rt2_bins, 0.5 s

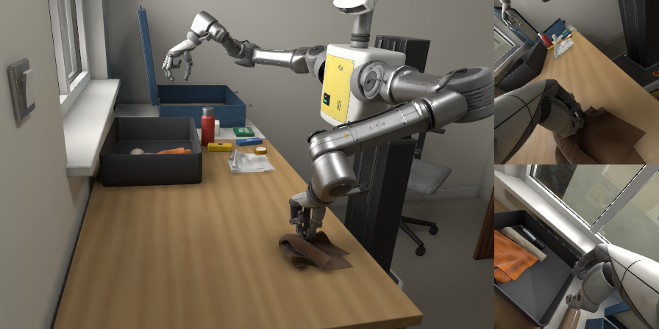R 661 -293 283, 0 -1 -100, 99 10 0, 39, tips 14 23 134, 26 78 135, 7 78 135, -11 43 71. L 417 533 29, 0 2 -100, -13 99 2, 0, tips 18 -46 132, 25 -62 135, 7 -59 135, -11 -46 60. Base. Camera 794 1342 551, -24 -90 -36, -97 24 5

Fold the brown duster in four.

0 128 128 128 128 128 128 159 128 128 128 128 128 128 128 128 128 128 128 128 128 128 153 137 129 129 255 128 128 128 128 128 128 128 128 128 128 128 128 128 128 128
